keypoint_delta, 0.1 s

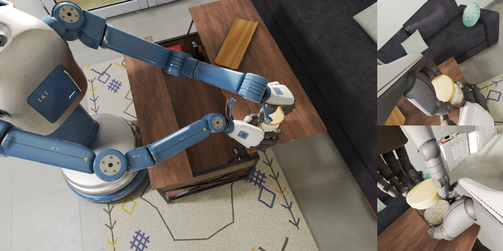R 279 1079 538, 62 57 54, 66 0 -75, 93, tips 21 15 177, 29 131 180, 5 128 178, -17 126 173, -40 130 154. L 292 979 531, 1 100 1, -93 1 -36, 90, tips 21 -10 177, 30 -121 178, 5 -123 178, -18 -116 173, -39 -118 155. Camera 1830, -6 89 45, 100 7 0

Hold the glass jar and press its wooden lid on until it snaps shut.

R500500500510499489490500511t501523498i500496501m501483499r500501500l500501500 L501501501513499505485500494t501471498i499517499m500510499r500502500l500500500
